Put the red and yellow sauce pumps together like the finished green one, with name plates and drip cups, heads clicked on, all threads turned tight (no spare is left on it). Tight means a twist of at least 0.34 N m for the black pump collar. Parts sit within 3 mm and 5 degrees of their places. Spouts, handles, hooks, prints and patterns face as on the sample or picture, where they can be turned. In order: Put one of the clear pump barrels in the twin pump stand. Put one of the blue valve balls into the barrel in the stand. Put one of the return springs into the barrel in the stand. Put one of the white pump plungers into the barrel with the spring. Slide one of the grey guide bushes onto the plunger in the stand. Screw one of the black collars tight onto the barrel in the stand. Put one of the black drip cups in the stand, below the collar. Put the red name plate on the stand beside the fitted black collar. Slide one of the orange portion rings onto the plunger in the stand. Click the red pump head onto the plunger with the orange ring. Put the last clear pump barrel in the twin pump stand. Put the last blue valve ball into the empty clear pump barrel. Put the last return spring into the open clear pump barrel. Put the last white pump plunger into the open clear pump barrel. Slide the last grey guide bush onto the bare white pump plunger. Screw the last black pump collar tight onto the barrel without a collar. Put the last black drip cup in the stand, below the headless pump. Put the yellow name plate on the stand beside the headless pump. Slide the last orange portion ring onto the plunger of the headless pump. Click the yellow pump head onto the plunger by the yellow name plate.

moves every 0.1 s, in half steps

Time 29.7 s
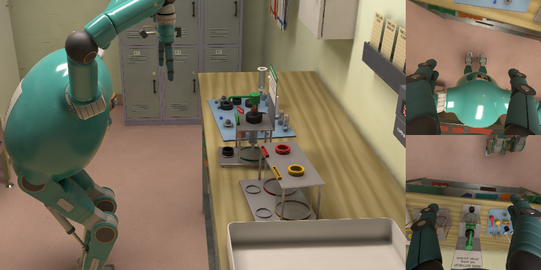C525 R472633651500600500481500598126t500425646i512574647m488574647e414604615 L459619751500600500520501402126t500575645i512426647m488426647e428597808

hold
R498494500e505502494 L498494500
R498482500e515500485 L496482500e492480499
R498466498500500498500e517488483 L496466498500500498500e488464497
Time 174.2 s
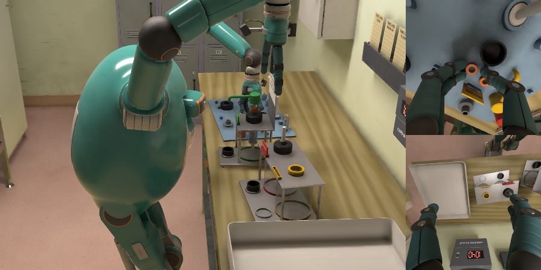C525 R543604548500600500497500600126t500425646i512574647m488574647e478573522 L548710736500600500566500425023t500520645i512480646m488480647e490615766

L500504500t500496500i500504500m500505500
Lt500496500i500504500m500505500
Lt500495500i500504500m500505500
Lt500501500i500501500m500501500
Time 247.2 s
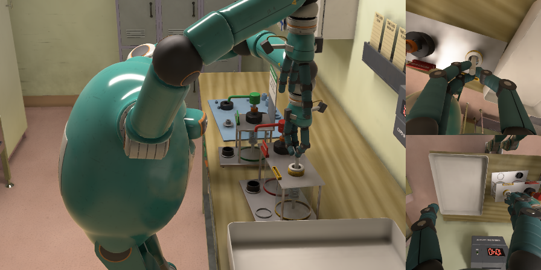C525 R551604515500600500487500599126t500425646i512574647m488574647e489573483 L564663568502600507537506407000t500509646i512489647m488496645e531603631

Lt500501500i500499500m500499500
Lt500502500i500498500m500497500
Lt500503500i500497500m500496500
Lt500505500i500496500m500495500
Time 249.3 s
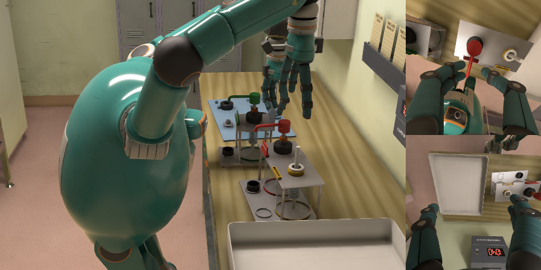C525 R551605514500600500487500599126t500425646i512574647m488574647e489573483 L551643601502600505537504407027t500523645i512478646m488478646e525590668

L462478624
L464486625
L466494627500502502500e433508610
L466500627e424514605
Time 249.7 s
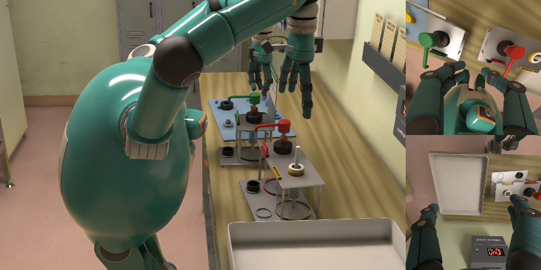C525 R551604514500600500487500599126t500425646i512574647m488574647e489573483 L543639628502600504536503407028t500523645i512478646m488478646e512590694

L466506625e418522599
L468516625500500500500e411526590
L470524623e402528582
L470536621500500502500e400532573
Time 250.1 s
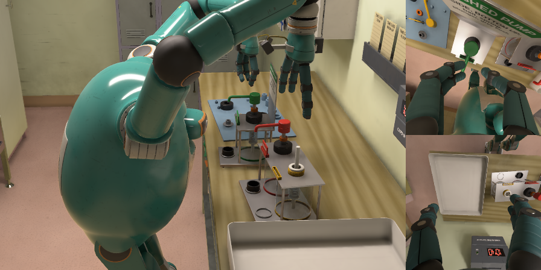C525 R551605514500600500487500599126t500425646i512574647m488574647e489573483 L536643656501600503536502407028t500523645i512478646m488478646e493596714

L472542619e399532561
L473558613500500502500e402534548
L477566608498500500500e401528536
L482578602
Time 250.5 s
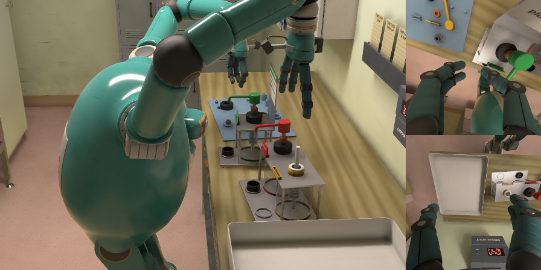C525 R551604514500600500487500599126t500425646i512574647m488574647e489573483 L530654680501600501536501407028t500523645i512478646m488478646e470603725

L484586596
L487592591
L489596587500500500500
L491600583
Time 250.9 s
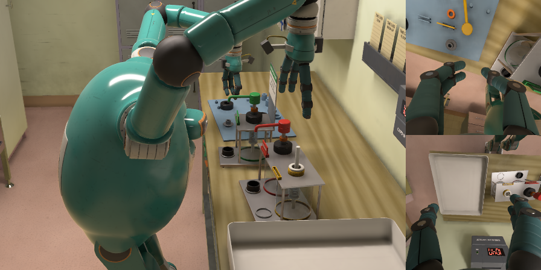C525 R551604514500600500487500599126t500425646i512574647m488574647e489573483 L526674701500600501536501407028t500523645i512478646m488478646e457607727

L490598579
L492590571500500498500
L495580559
L497558540500500500500
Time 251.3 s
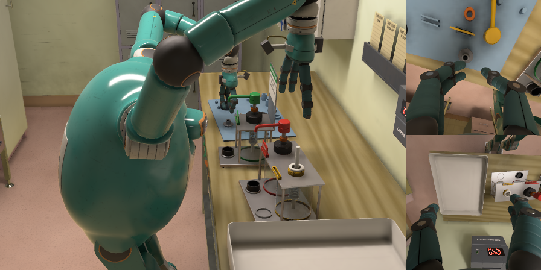C525 R551604514500600500487500599126t500425646i512574647m488574647e489573483 L524694716500600500536500407028t500523645i512478646m488478646e455609728

L498538522
L499520510
L500510504
hold
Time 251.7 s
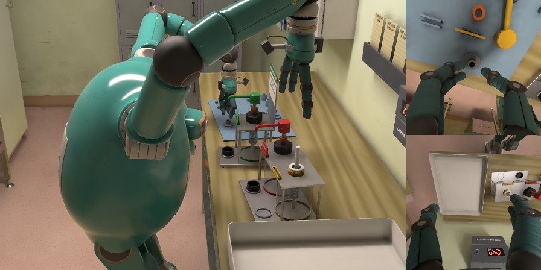C525 R551604514500600500487500599126t500425646i512574647m488574647e489573483 L524700719500600500536500407028t500523645i512478646m488478646e457610728

hold
hold
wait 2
L500516500500498500500
L502534500t500496500i500503500m500504500
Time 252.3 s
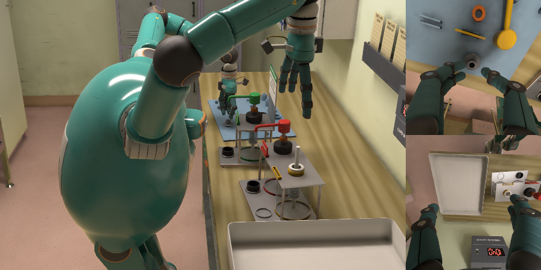C525 R551604514500600500487500599126t500425646i512574647m488574647e489573483 L524701719500600500536500407028t500523645i512478646m488478646e457611729

L502536500t500495500i500504500
L500528500t500495500m500504500
Lt500495500i500504500m500505500
L498504502t500495500i500504500
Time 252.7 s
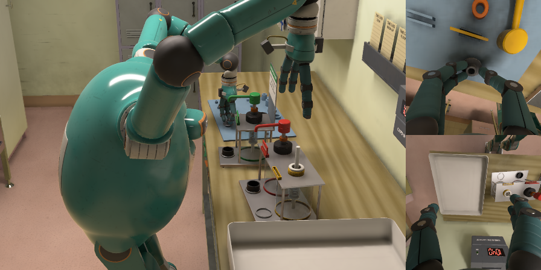C525 R551604515500600500487500599126t500425646i512574647m488574647e489573483 L524707719500600500536500407019t500518645i512481646m488482646e460612729

Lt500495500i500504500m500505500
L500500500t500495500i500504500m500505500
Lt500501500i500501500m500499500
Lt500497498i500501499m500502499
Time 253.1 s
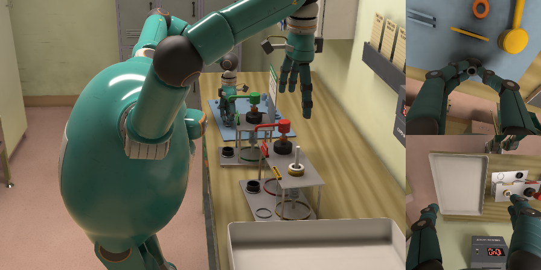C525 R551604514500600500487500599126t500425646i512574647m488574647e489573483 L524707719500600500537500407012t500515646i512485647m488486647e459612729

Lt500493497i500504499m500504498
Lm500505498
L500498500t500494498i500504499
L500480500i500505498m500506498
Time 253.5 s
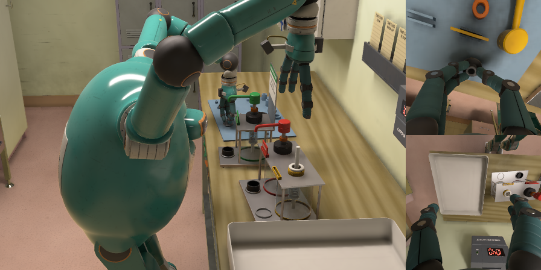C525 R551604514500600500487500599126t500425646i512574647m488574647e489573483 L524707719500600500536500407011t500513645i512485647m488485646e459612729

L500458498
L497432492
L496412480
L491400461
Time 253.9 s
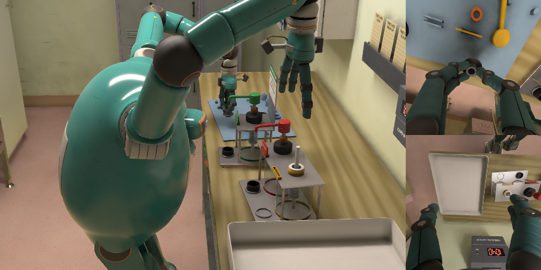C525 R551604515500600500487500599126t500425646i512574647m488574647e489573483 L524693717500600500537500407010t500513645i512485646m488486646e454609728

L487394439498500500500
L486396427
L487400421
L489404415
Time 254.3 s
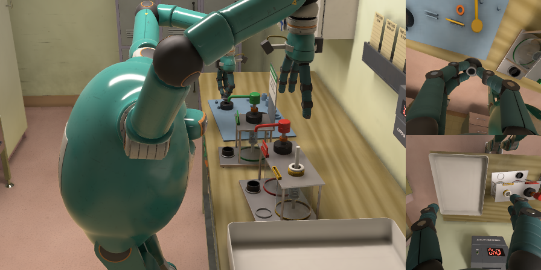C525 R551604514500600500487500599126t500425646i512574647m488574647e489573483 L521671702501600500537500407010t500513645i512485646m488486646e450605727

L492410408
L496418404
L500424398e568482492
L505432391
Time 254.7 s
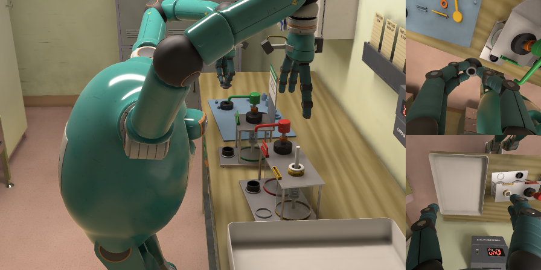C525 R551604515500600500487500599126t500425646i512574647m488574647e489573483 L520652682501600500537500407010t500513645i512485646m488486646e461603726

L509440385
L514454380
L520458378e614462448
L526466377e611458433
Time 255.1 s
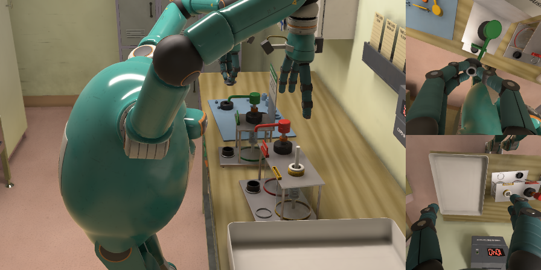C525 R551604515500600500487500599126t500425646i512574647m488574647e489573483 L523641656501600500536500407010t500513645i512485646m488486646e484596718

L528472377e606464423
L532478377e599466412
L538480378498500500500
L542486380
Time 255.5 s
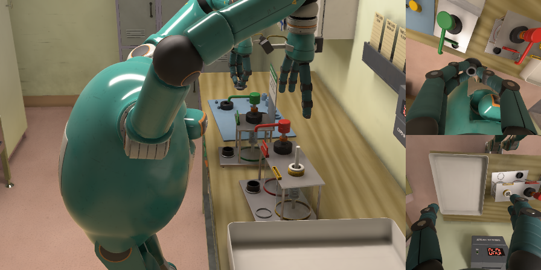C525 R551604514500600500487500599126t500425646i512574647m488574647e489573483 L531635629500600500537500407010t500513645i512485646m488486646e506588699

L544490380
L548496382
L555502383e551492385
L559510387498500500500e543500386
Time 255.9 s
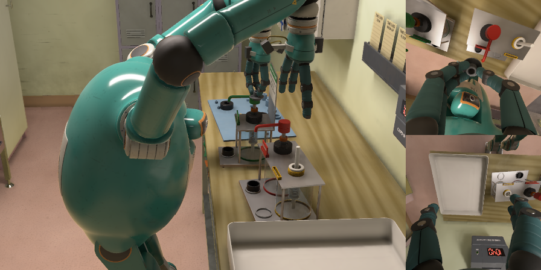C525 R551604514500600500487500599126t500425646i512574647m488574647e489573483 L542634604500600500537500407010t500513645i512485646m488486646e521586674

L563520390e537512389
L570534396e533524389
L572540402
L565544416
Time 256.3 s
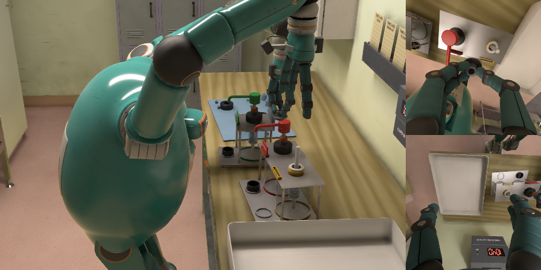C525 R551605514500600500487500599126t500425646i512574647m488574647e489573483 L556641581499600500537500407010t500513645i512485646m488486646e528590649

L557542433
L542536454
L526526474
L515514489
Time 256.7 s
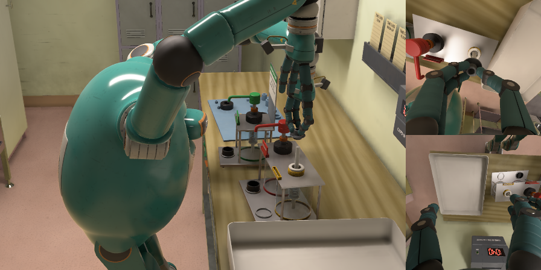C525 R551604514500600500487500599126t500425646i512574647m488574647e489573483 L565648569500600500537500407010t500513645i512485646m488486646e529597635

L508506495
hold
hold
hold
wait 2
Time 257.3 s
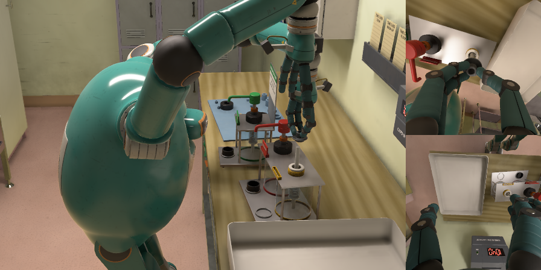C525 R551604514500600500487500599126t500425646i512574647m488574647e489573483 L566649569500600500537500407010t500513645i512485646m488486646e530597634

L498512500
L496522498
L498522498
L500516500
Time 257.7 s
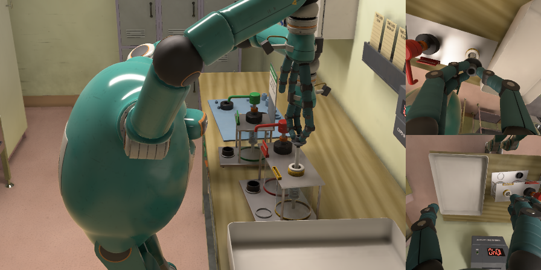C525 R551604514500600500487500599126t500425646i512574647m488574647e489573483 L566652569500600500537500407010t500513645i512485646m488486646e530599634

L500514500
L500512500
hold
hold
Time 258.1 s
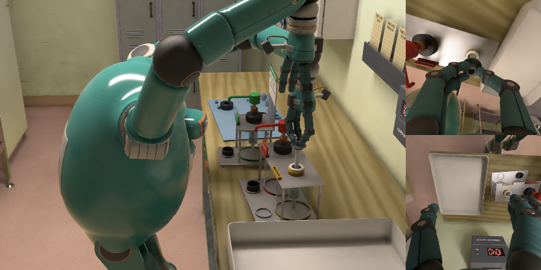C525 R551604514500600500487500599126t500425646i512574647m488574647e489573483 L566655569500600500537500407010t500513645i512485646m488486646e531600635

hold
L500518500
L500538500
L500552500
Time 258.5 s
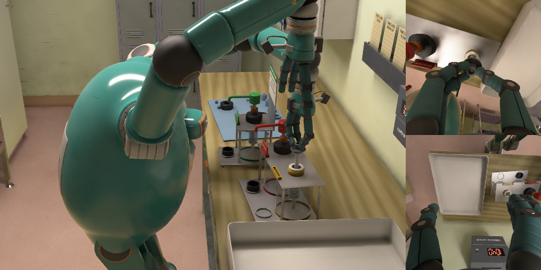C525 R551604514500600500487500599126t500425646i512574647m488574647e489573483 L566659569500600500537500407010t500513645i512485646m488486646e531602635

L500552498
L498544498
L498532500
L500524500
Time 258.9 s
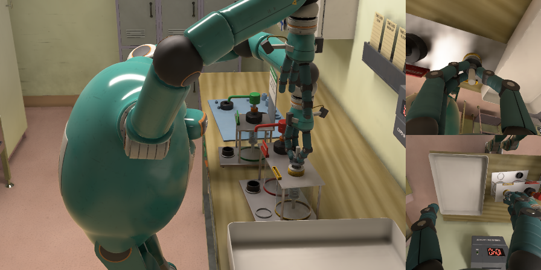C525 R551604514500600500487500599126t500425646i512574647m488574647e489573483 L565668568500600500537500407010t500513645i512485646m488486646e533606636

L502518500
L502510500
hold
hold
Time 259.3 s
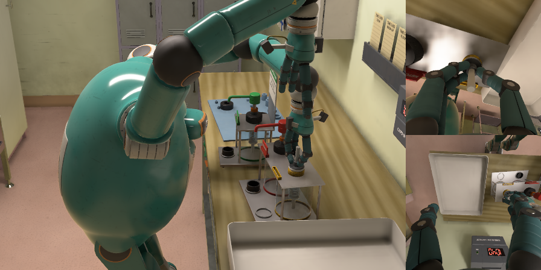C525 R551604514500600500487500599126t500425646i512574647m488574647e489573483 L566671568500600500537500407010t500513645i512486646m488486646e533608636

Lt500496499i500503499m500504499
Lt500499500i500501500m500501500
Lt500501500i500499500m500499500
Lt500502500i500498500m500498500
Lt500503500i500496500m500496500
Lt500504500i500495500m500495500
Lt500506500i500494500m500495500
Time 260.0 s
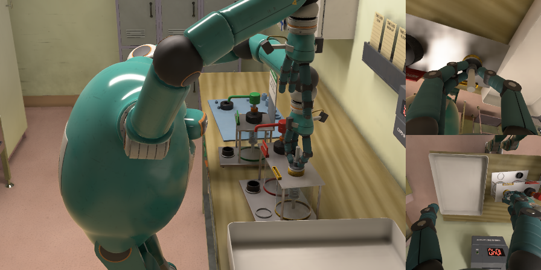C525 R551604514500600500487500599126t500425646i512574647m488574647e489573483 L566671568500600500537500407017t500517646i512482646m488483646e533608636

Li500497500
hold
hold
hold
hold
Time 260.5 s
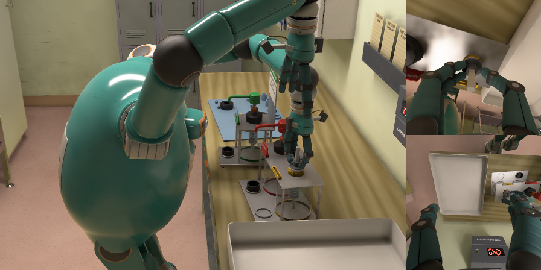C525 R551604514500600500487500599126t500425646i512574647m488574647e489573483 L566671568500600500537500407025t500522646i512479646m488479646e533608636

L500480500
L500458500
L498436500
L496430502
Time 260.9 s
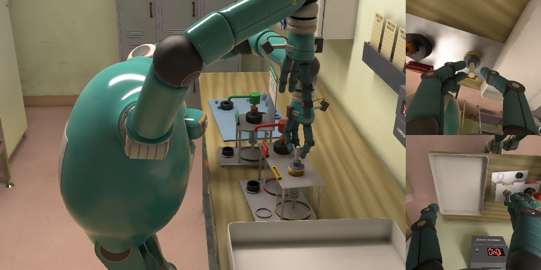C525 R551604514500600500487500599126t500425646i512574647m488574647e489573483 L565661569500600500537499407025t500522646i512479646m488479646e532604636

L491436513
L482448530500498500500t500505500i500496501m500496500
L466450555500496500500t500513500i500487501m500487500
L450450578500496500500t500519500i500481500m500481500
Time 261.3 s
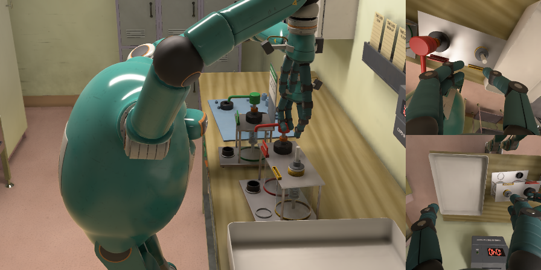C525 R551605514500600500487500599126t500425646i512574647m488574647e489573483 L560649577501600500539499408039t500529646i512473647m488473647e530596643

L444454595500494502500t500515500e479458606
L442460605500494502500
L443468611502494502500
L445478613502494502500i500499500
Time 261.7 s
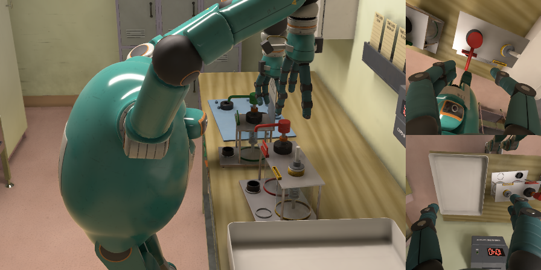C525 R551605514500600500487500599126t500425646i512574647m488574647e489572483 L547641600501600500543499410063t500541646i512460646m488460646e524589668

L449486617
L452494620500496502500
L456504622500494502500e435506610
L460508622502494502500
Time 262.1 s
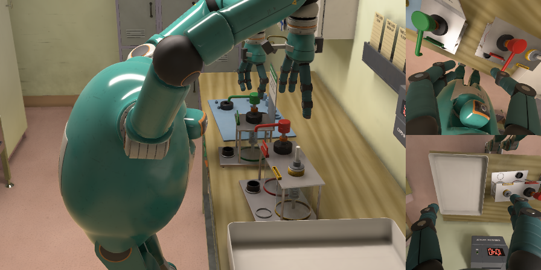C525 R551605515500600500487500599126t500425646i512574647m488574647e489573483 L537640626501600499546499411064t500541646i512460646m488460646e512589693

L464512621502494502500
L468514621500494500500
L468520623500494500500
L470520623502494502500e396524573
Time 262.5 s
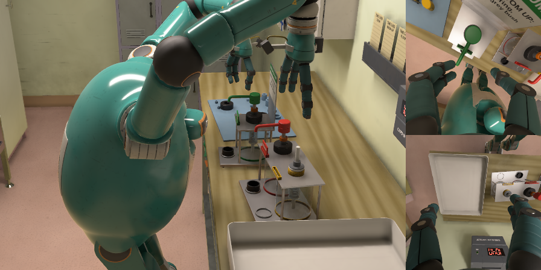C525 R551604515500600500487500599126t500425646i512574647m488574647e489573483 L530643652501600499550499413064t500541646i512460646m488460646e493595713

L474520623502494502500
L478520622502494500500
L478522624
L480522624502496500500
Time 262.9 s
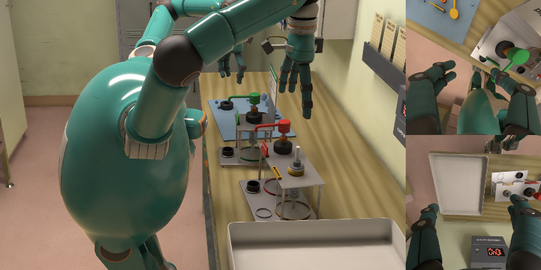C525 R551604514500600500487500599126t500425646i512574647m488574647e489573483 L524648679500600499553499415064t500541646i512460646m488460646e469601724

L484526624502494500500
L486528622502494500500
L488534621502494500500
L492540621502494500500
